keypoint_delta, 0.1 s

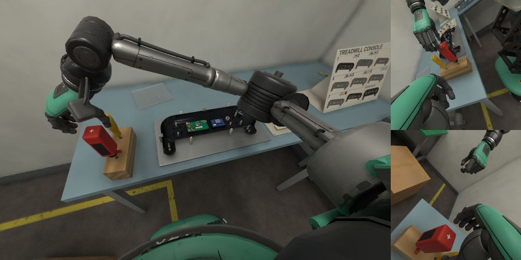R -263 280 228, -8 98 18, -97 -3 -24, 64, tips 16 7 124, 21 86 125, 4 87 125, -12 87 121, -28 89 109. L -521 293 96, 0 100 -1, -87 0 -49, 16, tips 17 -25 107, 17 -68 108, 6 -43 74, -10 -41 66, -21 -39 59. Base. Head -15 47. Camera 516, 2 79 62, 100 -2 0

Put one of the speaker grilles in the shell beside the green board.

R500482500504501501495501499t500500501i500500500m500500500r500500500l500501500 L500500500504500502496500498t500500500i500500500m500500500r500500500l500500500 B500500500
